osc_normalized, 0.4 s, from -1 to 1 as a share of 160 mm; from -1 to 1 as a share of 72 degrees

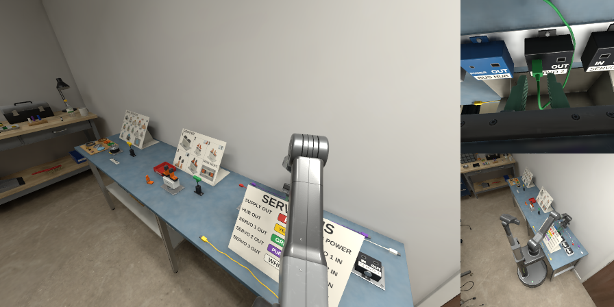R 559 166 89, -57 0 -82, -1 -100 0, 28. Base. Camera -93 54 755, 71 50 -50, 58 -82 0

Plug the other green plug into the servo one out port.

[-0.130, -0.022, 0.480, -0.059, 0.097, -0.080, 0.44, 0.000, 0.000, 0.000]
